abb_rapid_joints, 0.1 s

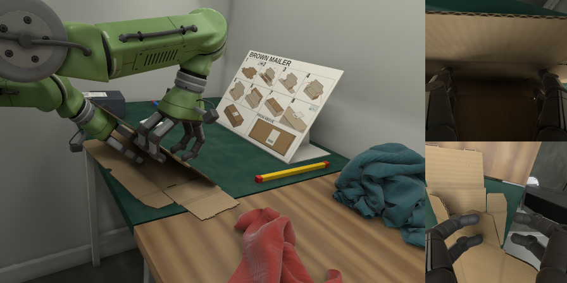R joints -1 -28 86 40 127 146 -58, 411 -168 93, -24 8 -97, -97 -5 23, 45, tips 18 -31 130, 18 31 131, -18 31 131, -18 -29 130. L joints -34 -33 26 99 -14 -60 -31, 456 65 26, 75 -3 -66, 2 100 -1, 126, tips 18 75 146, 18 -76 146, -18 -74 147, -18 74 146. Torso joints 748. Base. Camera 77 -632 371, 65 66 -38, 73 -67 9
T_ROB_R: MoveAbsJ [-1.4,-27.9,86.4,39.7,126.8,145.9,-58.1], vmax, fine, tool0;
T_ROB_R: g_MoveTo 45.4;
T_ROB_R: Set_thumb [18.1,-30.8,130.3];
T_ROB_R: Set_index [18.4,30.6,130.7];
T_ROB_R: Set_middle [-18.4,30.6,130.7];
T_ROB_R: Set_ring [-18.4,-29.2,130.1];
T_ROB_L: MoveAbsJ [-33.8,-33.3,25.6,99.0,-14.0,-60.4,-30.6], vmax, fine, tool0;
T_ROB_L: g_MoveTo 126.1;
T_ROB_L: Set_thumb [17.9,75.4,146.0];
T_ROB_L: Set_index [18.4,-75.9,146.1];
T_ROB_L: Set_middle [-18.4,-74.1,146.5];
T_ROB_L: Set_ring [-18.4,74.0,146.4];
Set_torso [748.3];
Set_base [0.0,0.0,0.0];

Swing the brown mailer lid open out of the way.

T_ROB_R: MoveAbsJ [-1.3,-21.2,86.7,34.7,125.1,148.1,-59.8], vmax, fine, tool0;
T_ROB_R: Set_thumb [18.1,-30.4,130.1];
T_ROB_R: Set_index [18.4,30.1,130.7];
T_ROB_R: Set_middle [-18.4,30.1,130.7];
T_ROB_R: Set_ring [-18.4,-30.1,131.1];
T_ROB_L: MoveAbsJ [-33.9,-32.8,25.6,97.6,-12.3,-63.2,-29.5], vmax, fine, tool0;
T_ROB_L: g_MoveTo 120.5;
T_ROB_L: Set_thumb [25.9,70.7,147.0];
T_ROB_L: Set_index [18.4,-64.4,150.1];
T_ROB_L: Set_middle [-18.4,-74.0,146.6];
T_ROB_L: Set_ring [-18.4,74.1,146.3];
Set_torso [747.4];
Set_base [0.2,0.0,0.0];
